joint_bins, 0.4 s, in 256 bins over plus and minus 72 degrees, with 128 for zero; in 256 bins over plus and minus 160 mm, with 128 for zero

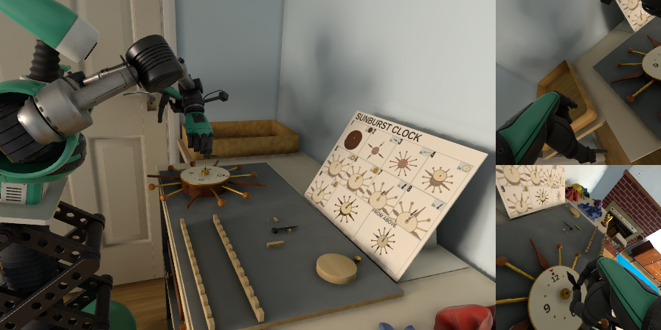R joints 132 -1 -115 83 110 -106 159, 480 2 112, 0 0 -100, 6 -100 0, 3, tips 18 33 107, 18 57 108, 7 45 63, -10 42 56, -22 42 51. L joints 139 95 -105 138 78 -80 44, 426 299 168, 0 1 -100, -100 0 0, 61, tips 15 6 124, 15 -98 126, 6 -43 74, -10 -40 66, -22 -39 60. Torso joints 162. Base. Camera 291 -984 457, 30 89 -34, 95 -30 3

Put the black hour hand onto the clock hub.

126 130 128 131 128 132 135 0 128 128 128 128 128 128 128 128 128 128 128 128 128 128 128 128 128 128 128 128 128 128 164 128 128 128 128 128 128 128 128 128 128 128 128 128 128 128 128 128 128 128
